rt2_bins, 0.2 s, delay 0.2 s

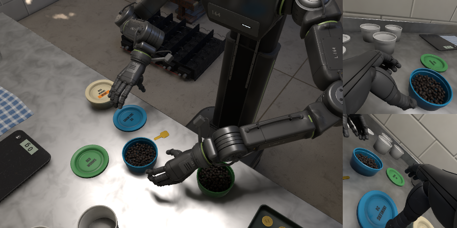R 525 -95 83, 33 9 -94, 93 15 34, 81, tips 13 -27 93, 17 105 94, 3 106 95, -10 106 92, -25 102 74. L 634 108 68, 0 -75 -67, -100 0 0, 69, tips 13 1 104, 18 -80 105, 4 -80 105, -10 -80 102, -23 -81 89. Camera 933 387 770, -50 -40 -77, -62 78 0

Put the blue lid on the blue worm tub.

0 133 128 114 124 148 130 0 128 128 128 128 128 128 128 128 128 128 128 128 128 128 128 127 123 119 128 128 128 37 128 128 128 128 128 128 128 128 128 128 128 128 128 128 128
